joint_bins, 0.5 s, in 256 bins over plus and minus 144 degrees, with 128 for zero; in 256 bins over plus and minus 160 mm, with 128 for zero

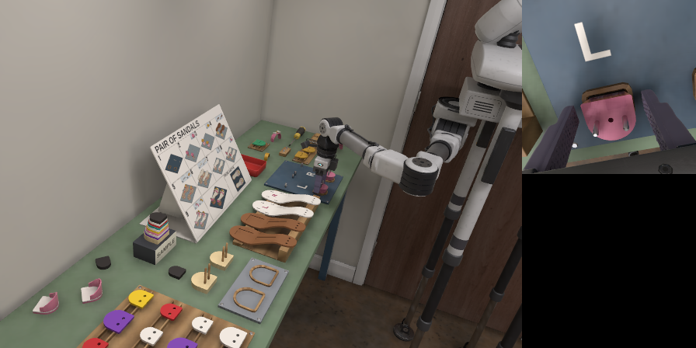R joints -84 86 92 124 -85 -91 -39, 609 153 32, 0 2 -100, -1 -100 -2, 64. Torso joints 598. Base. Camera 373 1486 761, 29 -83 -47, -92 -38 11

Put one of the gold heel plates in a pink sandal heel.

134 131 123 127 123 125 123 148 129 128 128 128
